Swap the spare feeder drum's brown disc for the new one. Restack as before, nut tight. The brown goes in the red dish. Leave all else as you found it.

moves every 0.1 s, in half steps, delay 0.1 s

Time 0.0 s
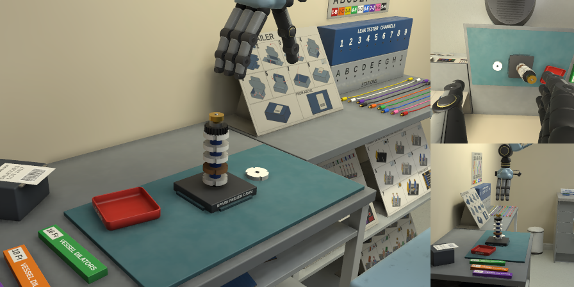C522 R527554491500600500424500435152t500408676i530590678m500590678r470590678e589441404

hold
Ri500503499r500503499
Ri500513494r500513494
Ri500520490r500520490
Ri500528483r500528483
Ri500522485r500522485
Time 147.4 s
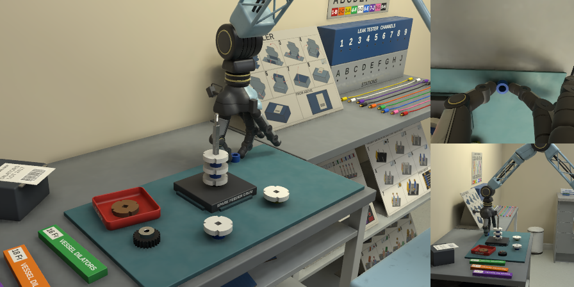C522 R516619520501600500577499564022t500476675i530621660m500522677r470620661e562471450

R502498500i500492506m500483494r500493505
R502480500i500492506m500484495r500493505
R500454498i500492505r500492505
R497424490i500492505r500492505
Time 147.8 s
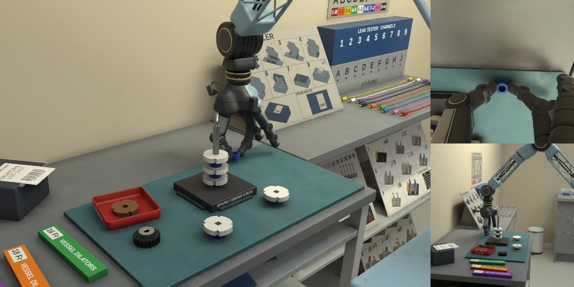C522 R517615520500600500577500564020t500477675i530611668m500520677r470611668e563469448

R494404479i500493505r500492505
R489398463i500492505m500484494r500492505
R485402448i500495503
R480410434i500500499r500496502
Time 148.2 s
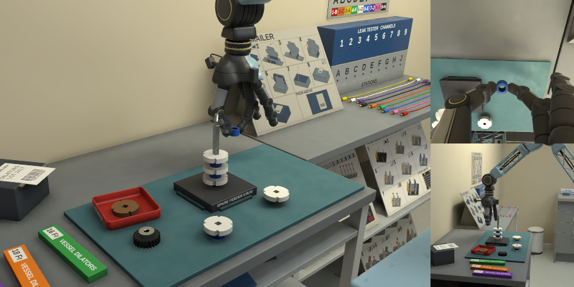C522 R514595513500600501577500564020t500477675i530601674m500520678r470602674e567458435

R479418424i500500499
R475426417i500498501
R474432413i500494503r500498501
R474438413
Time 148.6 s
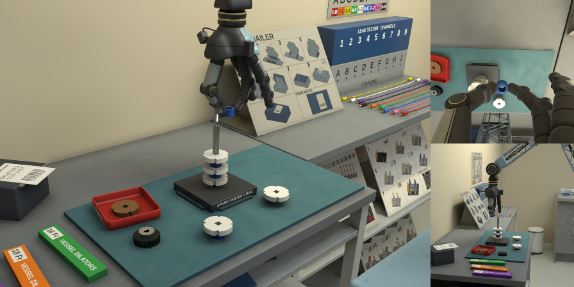C522 R509579496500600501577500564020t500477675i530600674m500520678r470599675e572449419

R476444415
R479458426
R482476438i500498501r500499500
R488496461
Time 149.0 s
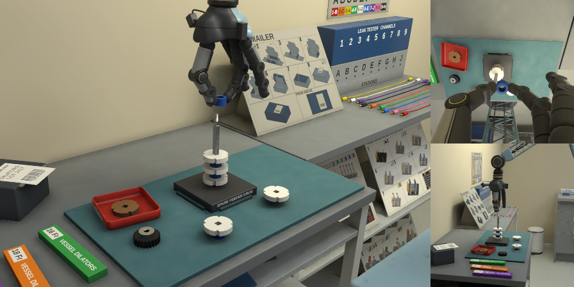C522 R505570481500600501577499564020t500477675i530597676m500520678r470598676e575445408

R494508477
R499512492r500497501
R498508498
hold
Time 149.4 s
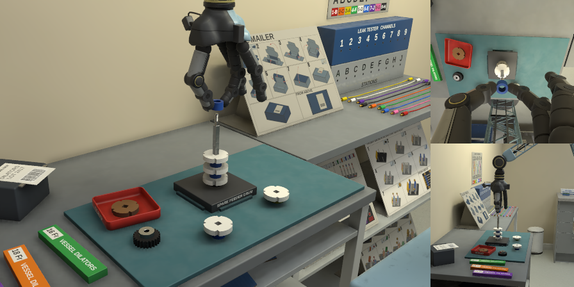C522 R504572478500600500577500564020t500477675i530596676m500520678r470596676e575444407

R500500500
hold
hold
R502504500
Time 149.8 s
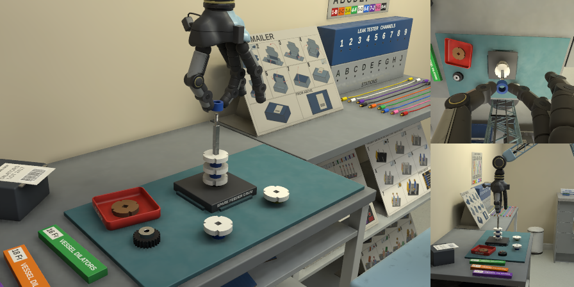C522 R504572478500600500577500564020t500477675i530596676m500520678r470594676e575444407

R502510502
R502516502e501504512
R500522500
R502524500
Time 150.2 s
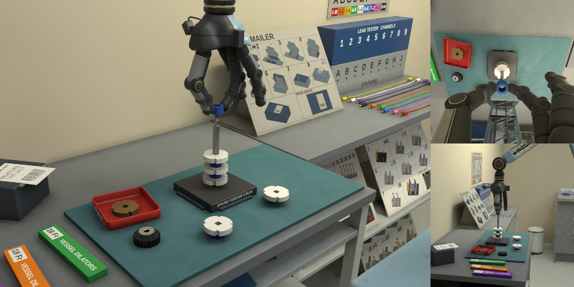C522 R504575478500600500577500564020t500477675i530596676m500520678r470594676e575445409

R500526498
R500526500
R500526500
R500528500
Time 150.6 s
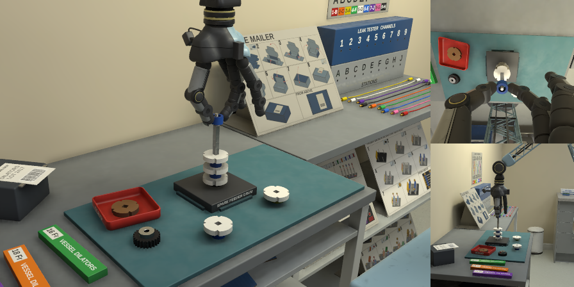C522 R504580478500600500577500564020t500477675i530596676m500520678r470594676e573446411

R500534500
R500544500
R500552500
R500550500
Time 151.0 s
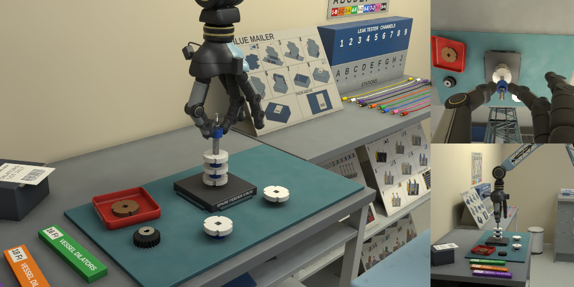C522 R504589478500600500577500564020t500477675i530596676m500520678r470594676e569449415

R500542500
R502530500
R502520500
R500510500
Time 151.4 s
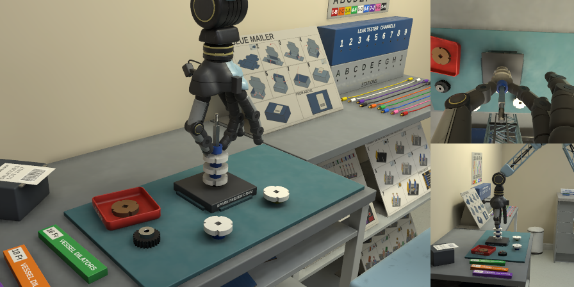C522 R504596478500600500577500564020t500477675i530596676m500520678r470594676e567450418

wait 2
Rt500508498i500499500m500488496
R500500500t500503499m500496499
Rt500499500i500501500m500501500
R500500500i500501500
R500498500t500499500
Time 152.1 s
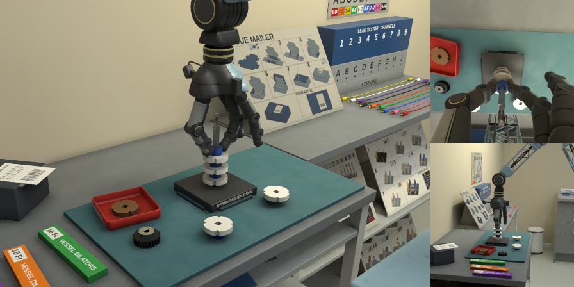C522 R504596478500600500577500564022t500476675i530596676m500522678r470594676e567451418

R500494500t500499500m500501500
R500478500t500497500m500503500
R502460498t500492500i500509495m500508500r500510495
R502434496t500489500i500516491m500510500r500517491
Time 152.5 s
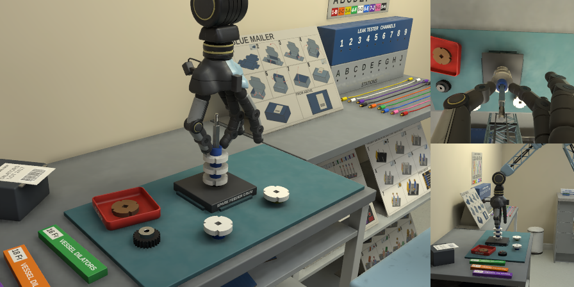C522 R504592478500600500577500564029t500473676i530597676m500525678r470596676e568449416

R501416492t500488500i500521487m500512500r500517491
R500408478t500488500i500516489m500512500r500516489
R502414458t500488500i500513490m500512500r500514489
R504448432t500487500i500509493m500511500r500511491
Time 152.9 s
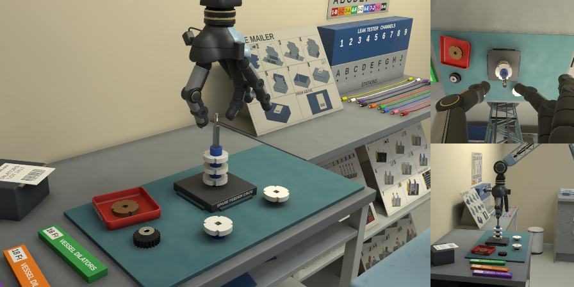C522 R504574473500600501577500564057t500459676i530619662m500539678r470617663e576444406

R504488414t500487500m500511500r500507494
R502526408i500502498m500509500r500504497
R502546412i500501499
R504562416498498500500i500502498
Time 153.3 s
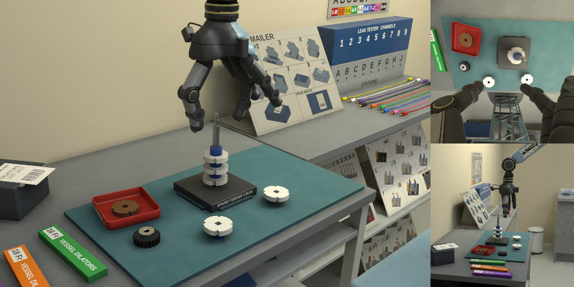C522 R505577455500600501577500564079t500448676i530622659m500550678r470625656e580441397

R503570424i500503497
R502578434
R501584444i500503497
R502586458
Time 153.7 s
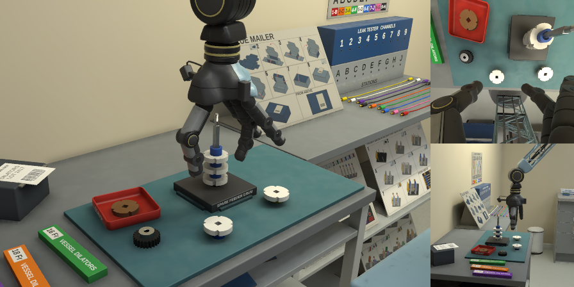C522 R505591442500600500576500565081t500447676i530622659m500551678r470625657e577442397

R503580470500498500500i500504496e459518534
R501568484
R501556492
R500540496
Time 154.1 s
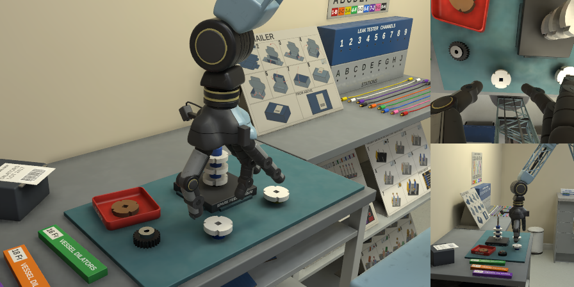C522 R506607437501600500576500565081t500447676i530622659m500551678r470625657e568445403

R500526498
R502512500
hold
hold
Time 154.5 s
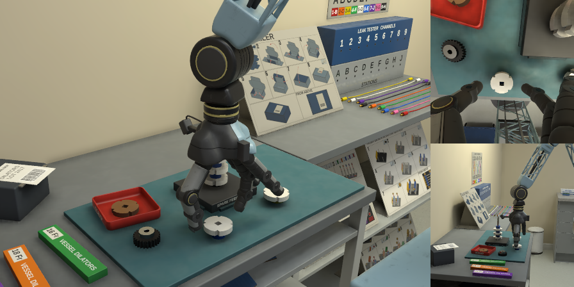C522 R506612436500600500576500565081t500447676i530622659m500551678r470625657e564447406

R500500500
R500502500t500502500i500503497m500498500
R500514500t500506500m500495500
R500526500500498500500t500509500m500491500
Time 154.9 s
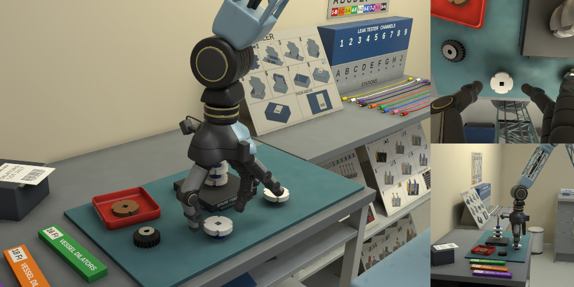C522 R506613436500600500576500565078t500448676i530622660m500550678r470625657e563448407

R500528500t500511500i500503497m500489500
R500518498t500512500m500488500
R502508498t500512500m500488500
R500502500t500512500m500488500
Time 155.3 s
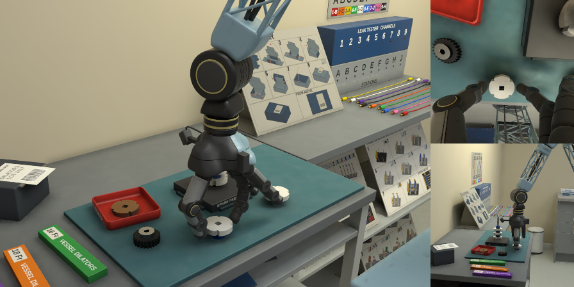C522 R506617436500600500575500566053t500461676i530621661m500537678r470625657e560449409

Rt500502499m500496499r500499500
Rt500506498i500501499m500488497r500497503
Rt500512496i500497502m500479493r500493506
R500496500t500515496i500494505m500477493r500493506
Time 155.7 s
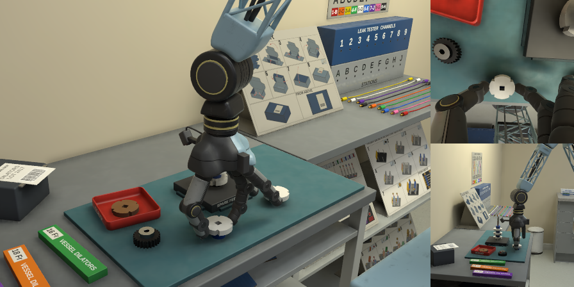C522 R506617436500600500575500566049t500462675i530618663m500534678r470623659e560449409

R502480502t500516496i500493505m500476493r500491508
R501460506i500495503r500492506
R501434514i500496503r500494504
R498416526i500493504r500495504
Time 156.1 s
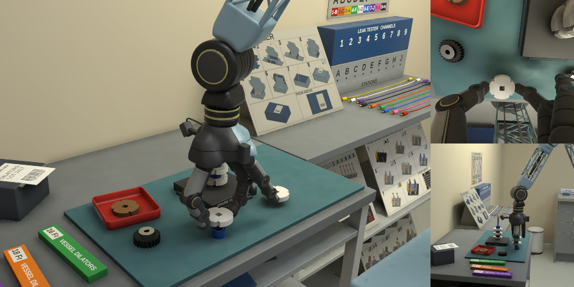C522 R506609438500600500575500566048t500463675i530610668m500534678r470611668e566446405

R498408542i500493504r500495503
R499412556i500496502r500495503
R498418568i500496502
R497424576i500495503r500496502
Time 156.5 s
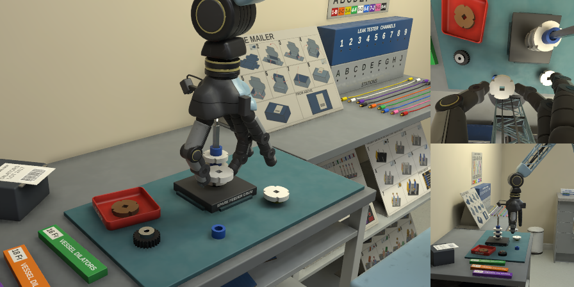C522 R505593446500600500575500566048t500463675i530604672m500534678r470606671e574443401

R496430582
R494434584i500496502r500496502
R496440582500502500500i500499500r500496502
R497450576
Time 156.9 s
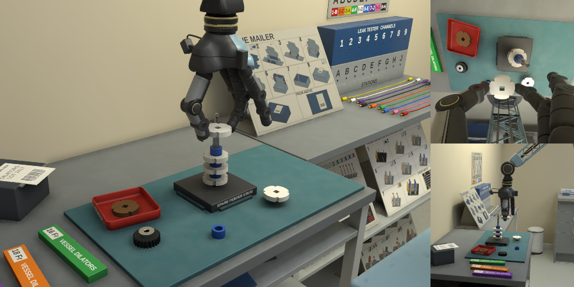C522 R504577465500600500575500566048t500463675i530598675m500534678r470601674e577443403

R498464566i500498500r500497501
R497478554
R499494538i500496501r500497501
R500508522i500498501r500497501
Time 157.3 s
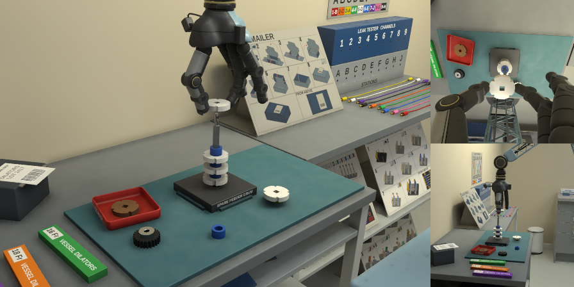C522 R504571477500600500576500565048t500463675i530596675m500534678r470597675e576444407

R499512508
hold
R500502500
hold
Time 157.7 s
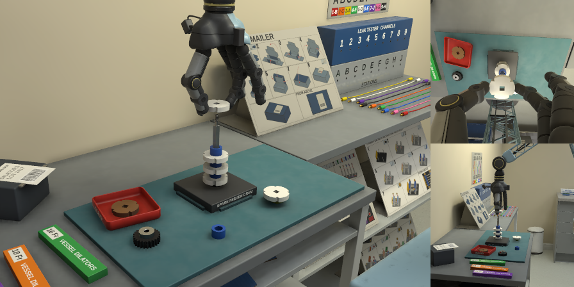C522 R504573478500600500576500565048t500463675i530595676m500534678r470595676e575445408

hold
hold
R502504498500502500500
R502510498500504500500e503502508
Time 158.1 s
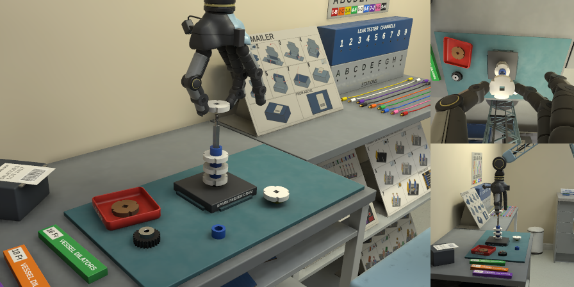C522 R504573478500600500576500565048t500463675i530595676m500534678r470595676e575445408

R502518498
R502524500
R500526500
R498526500
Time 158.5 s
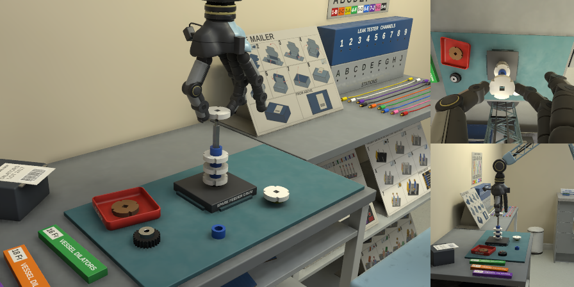C522 R504577478500600500577500564048t500463675i530595676m500534678r470595676e575445410

R500526500
R500528500
R500534500
R502540500
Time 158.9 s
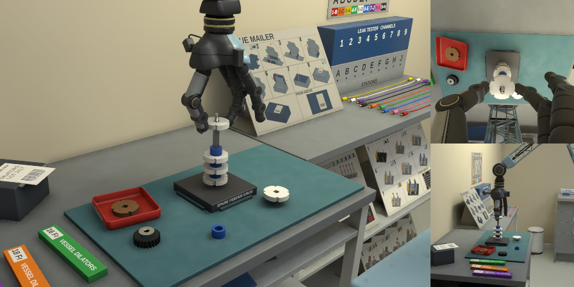C522 R504584478500600500577500564048t500463675i530595676m500534678r470595676e572447413

R502544500
R500542500
R500534500
R500524500
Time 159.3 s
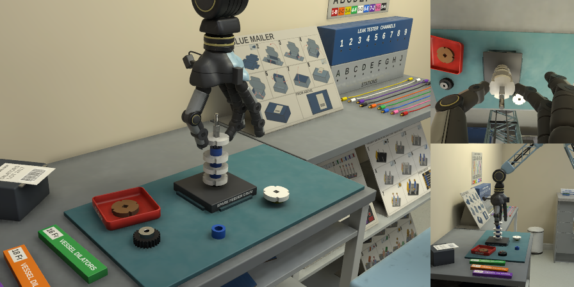C522 R504592478500600500577500564048t500463675i530595676m500534678r470595676e569449416

R500512498
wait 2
Rt500512498m500482496
R500498500t500504499m500494499
Rt500499500m500501500
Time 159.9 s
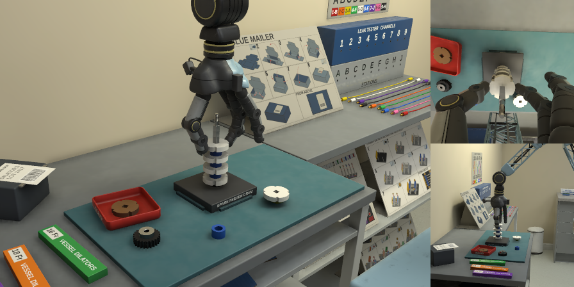C522 R504594478500600500577500564049t500463675i530595676m500535678r470595676e568450418

R500498500
R502496500t500499500
R502492500t500499500m500500499
R500480500t500497500m500502500
R500466496t500496500m500503500
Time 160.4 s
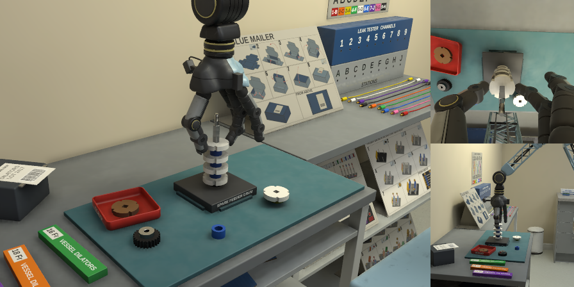C522 R504593478500600500577500564053t500461675i530595676m500537678r470595676e569449417

R500458474i500502499m500503500r500502499
R503464446t500498500i500515492r500515492
R503490422i500517491r500517491
R502520410i500516490m500501500r500516490
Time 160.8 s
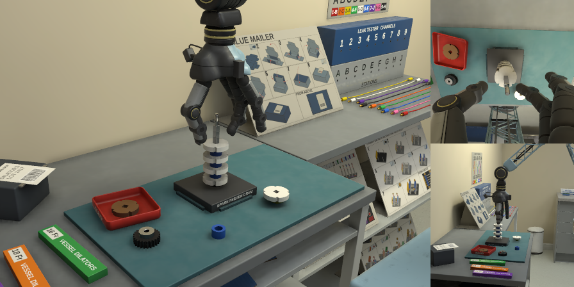C522 R505586470500600500577500564059t500458675i530603672m500540678r470603672e573445408

R502540408i500515489r500515489
R502546410i500513490r500513490
R504552414i500509493
R503558420i500505496r500505496
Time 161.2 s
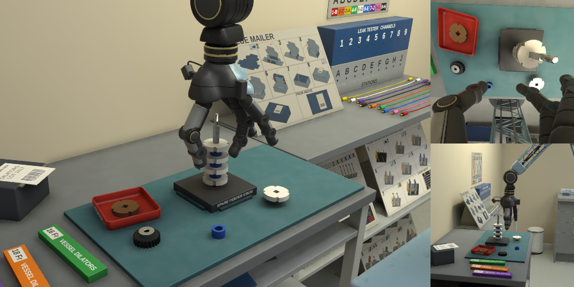C522 R505593453500600500577500564059t500458675i530619661m500540678r470619661e573444404

R502562432i500503498
R501562444
R501556462
R502548476
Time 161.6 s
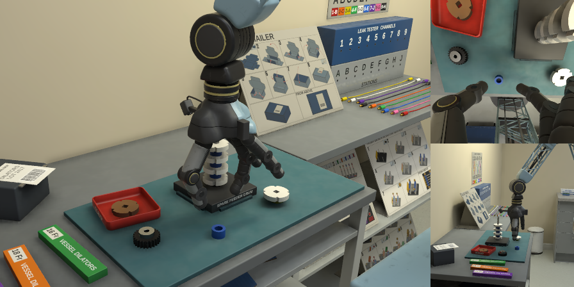C522 R505607438500600500577500564059t500458675i530625657m500540678r470624657e566446404

R501536488
R500526496
R500514500e495506514
hold
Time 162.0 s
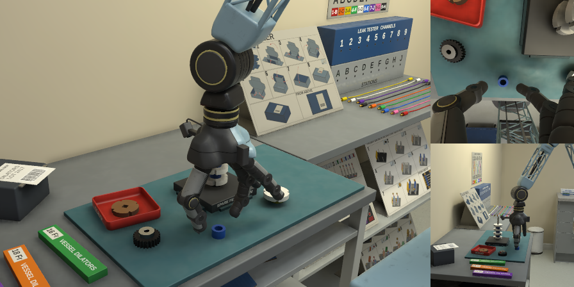C522 R505614436500600500577500564059t500458675i530625657m500540678r470624657e562448407

hold
hold
R502514502t500501500m500499500
R504526504t500505500m500495500
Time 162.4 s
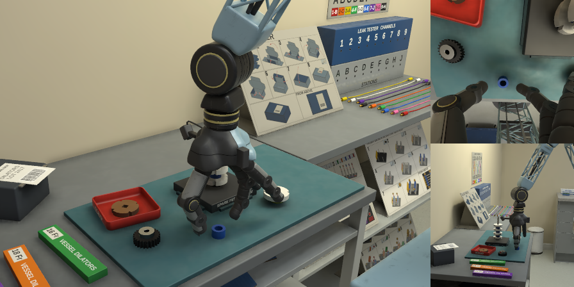C522 R505614436500600500577500564059t500458675i530625657m500540678r470624657e562449408

R502528504t500508500m500492500
R500518502t500511500m500489500
R502508500t500511500m500489500
Rt500511500m500489500
